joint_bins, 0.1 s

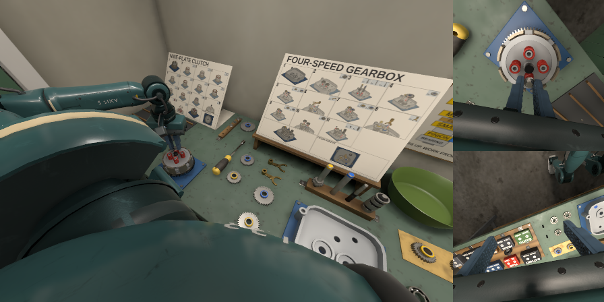R joints 119 -11 64 118 49 101 62, 191 -453 351, 0 0 -100, 0 100 0, 110. L joints 88 113 -94 127 -93 85 -125, 242 467 98, 0 0 -100, -65 76 0, 16. Torso joints 402. Base. Head 44 46. Camera 87 56 485, 50 48 -72, 69 -72 0

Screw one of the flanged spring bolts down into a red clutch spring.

128 128 128 128 128 128 128 255 126 129 129 128 128 127 170 37 128 128 128 128 128 128
